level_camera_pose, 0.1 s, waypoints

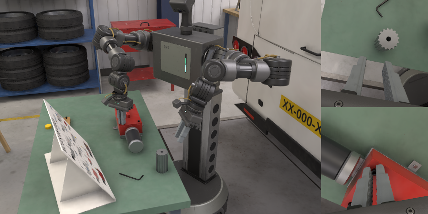R -188 704 1266, 0 100 0, -86 0 51, 8. L 67 627 999, -41 91 -10, -24 0 97, 27. Base. Camera 1633, 0 45 90, 100 1 0
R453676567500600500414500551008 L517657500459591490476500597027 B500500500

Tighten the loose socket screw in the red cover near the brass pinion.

R453676567500600500414500551000 L517657500458590490476500597027
